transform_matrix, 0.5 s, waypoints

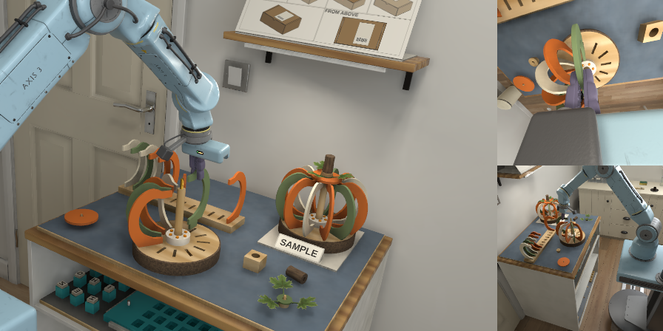R 632 -100 194, 17 0 -99, 1 -100 0, 5. Base. Camera -264 -664 610, 85 41 -34, 47 -87 12
matrix: 0.986 0.007 0.167 0.632 0.006 -1.000 0.002 -0.100 0.167 0.000 -0.986 0.194; gripper: 0.005
base: 0.000 0.000 0.000

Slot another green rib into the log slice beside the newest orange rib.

matrix: 0.986 0.006 0.168 0.631 0.006 -1.000 0.001 -0.100 0.168 0.000 -0.986 0.185; gripper: 0.000
